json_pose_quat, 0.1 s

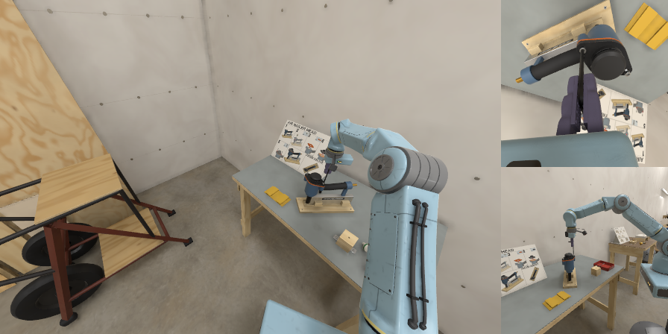R 685 84 1092, -1 0 -100, -19 98 0, 4. Camera 20 213 1582, 73 27 -63, 34 -94 0
{"arm": {"position": [0.685, 0.084, 1.092], "rotation": [0.004, 0.096, -0.995, 0.001], "gripper": 0.004}}

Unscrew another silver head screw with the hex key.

{"arm": {"position": [0.686, 0.084, 1.092], "rotation": [0.003, -0.139, -0.990, 0.004], "gripper": 0.000}}
